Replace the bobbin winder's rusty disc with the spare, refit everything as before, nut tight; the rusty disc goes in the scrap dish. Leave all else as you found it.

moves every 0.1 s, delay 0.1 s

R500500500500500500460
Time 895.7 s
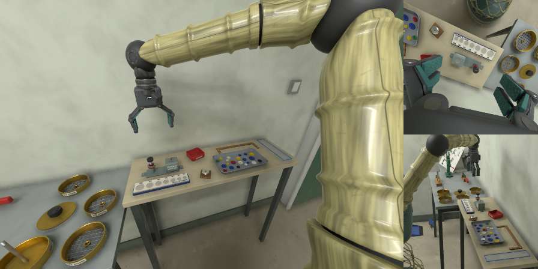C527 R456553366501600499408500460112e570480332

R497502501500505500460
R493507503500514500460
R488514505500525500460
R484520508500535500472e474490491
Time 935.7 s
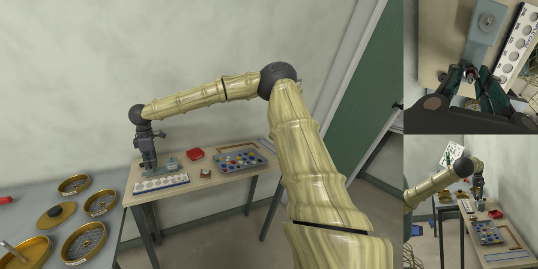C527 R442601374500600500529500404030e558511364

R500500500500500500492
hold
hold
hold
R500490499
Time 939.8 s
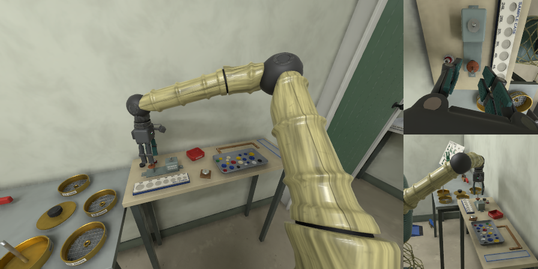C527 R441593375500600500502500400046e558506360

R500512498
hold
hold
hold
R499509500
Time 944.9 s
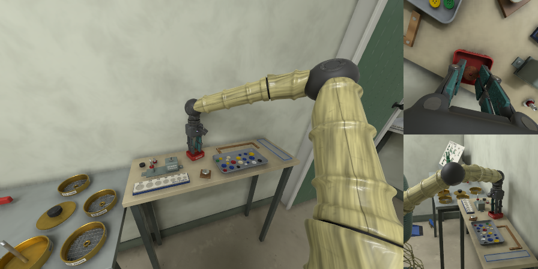C527 R490604409500600500416500446031e592510355

R499505500501500501500
R500505500
R501504499500500500500
R500504500
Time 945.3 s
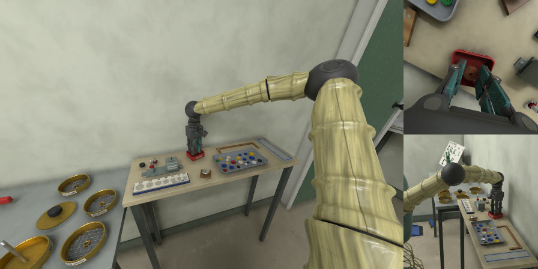C527 R490606409500600500416500445031e592510355

R499505500
R499505500
R500505500
R500505500
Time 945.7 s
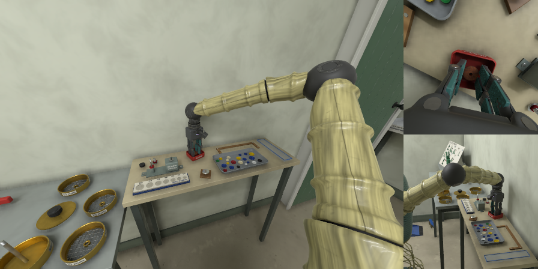C527 R490608409500600500416500445031e591511355

R500505499
R500504499
R500503500
hold
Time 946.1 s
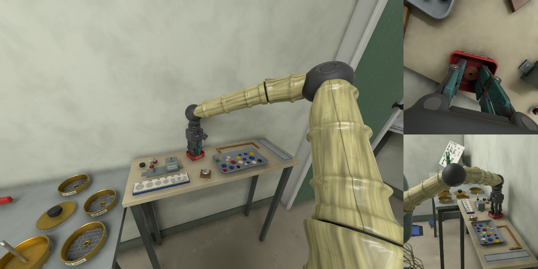C527 R490610409500600500416500445031e591511356

hold
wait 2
R499500499500500500510
R499500499500500500507
hold
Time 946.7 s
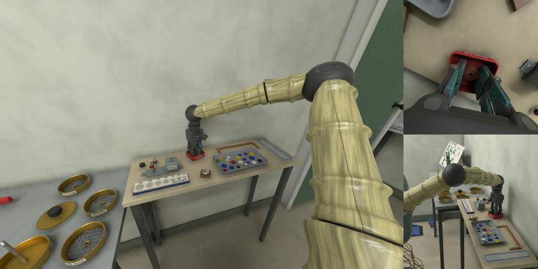C527 R490611409500600500416500445032e591511356

R500499500
R500497500e503502501
R500485500e505499498
R500472499
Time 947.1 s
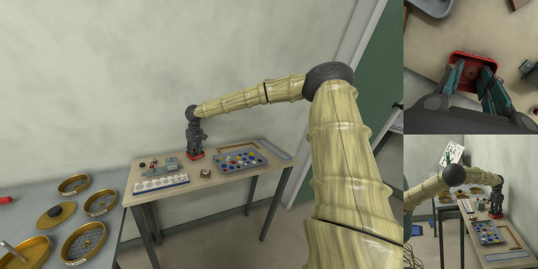C527 R490610409500600500416500445038e591512356

R500460496500498500500
R502455492500495500500e510488486
R508459480500486500500e520493485
R514469467500476500500e529498484
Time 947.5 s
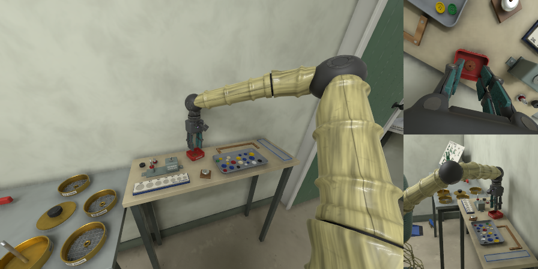C527 R491595407500600500418500443038e594508352

R517482457500469500500e534504484
R518493451500466499500e536510486
R519502450500464499500e536515488
R519509451500465499508e534518491
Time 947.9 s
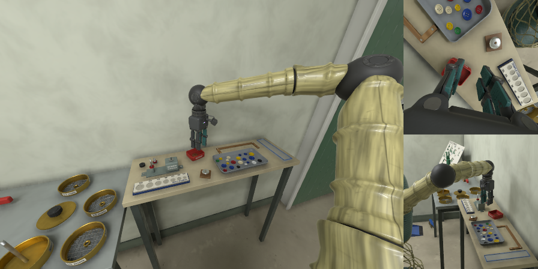C527 R498586390499600501449500414038e608509345

R516521460499471499500
R511531471499479499500
R505531484499488500500
R502524493499495500500
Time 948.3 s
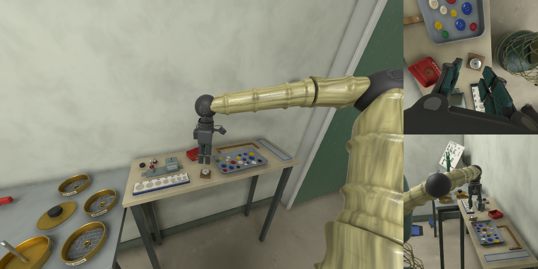C527 R505594373500600501490501401046e620516343

R500513497
hold
R500500500
hold
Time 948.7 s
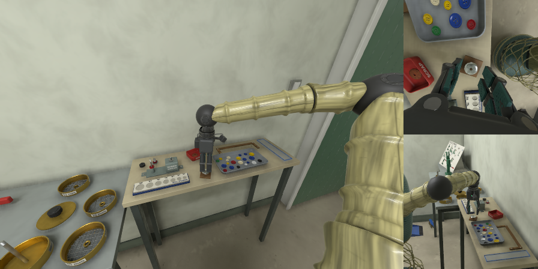C527 R505600371500600500494500400046e620518344

R500501500
R499507500e500505503
R498514499e499507506
R498518499
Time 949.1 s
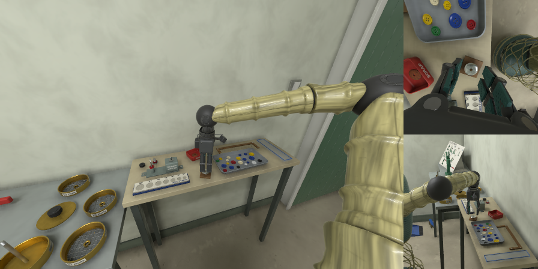C527 R506602372500600500494500400046e620519344

R499516499
R499510499
hold
hold
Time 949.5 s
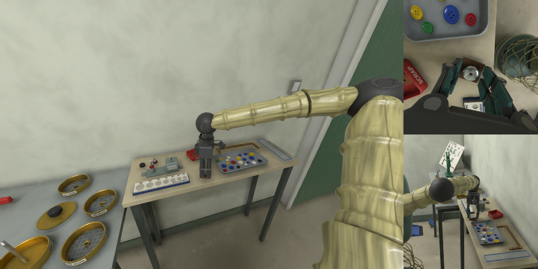C527 R505608371500600500494500400046e619521346

R500499499500500500479
hold
hold
hold
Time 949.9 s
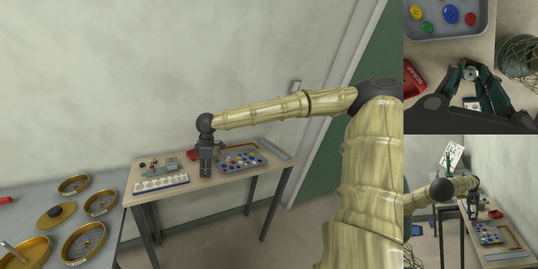C527 R505608371500600500494500400030e619521346

hold
R500500500500500500493
R500500500500500500504
hold
hold
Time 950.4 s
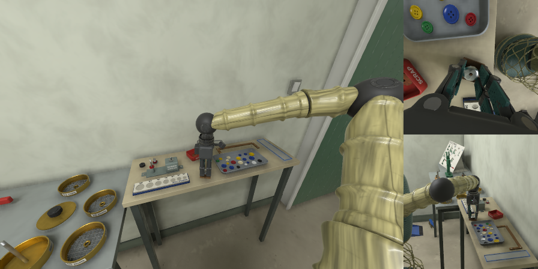C527 R505608371500600500494500400030e619521346

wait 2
R499487500
R498473500
R494461499e498488493
R487458500e491484495
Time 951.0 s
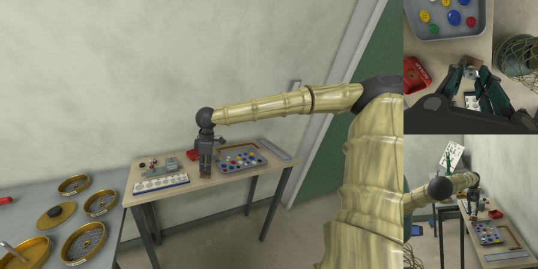C527 R505601371500600500494500400030e620519345

R472466501500499500500e474478502
R457476502500498500500e459475509
R448488502e450478515
R446497502500498500500e448483517
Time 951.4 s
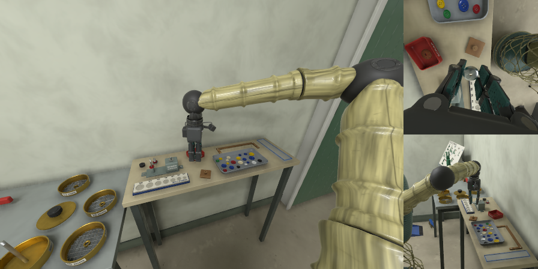C527 R491587372500600500496500400030e610510345

R446500502e447487516
R446500502500498501500e448490514
R446500502e448492512
R446501503501498501500e448494511
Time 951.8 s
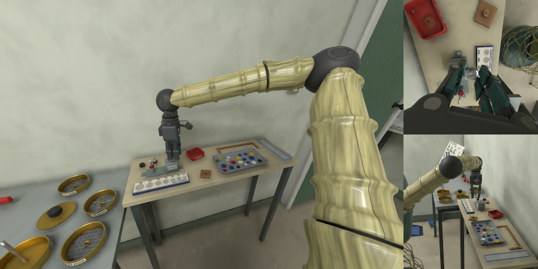C527 R468587373500600500498500400030e586503352

R447502503e449497510
R450503502500499501500e453500509
R463505501500499501500e464502507
R476508502
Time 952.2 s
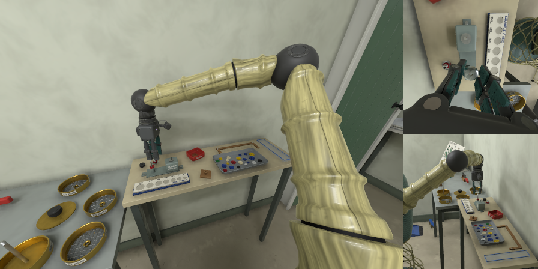C527 R446588373500600500500500400030e564502356

R489506501
hold
hold
hold
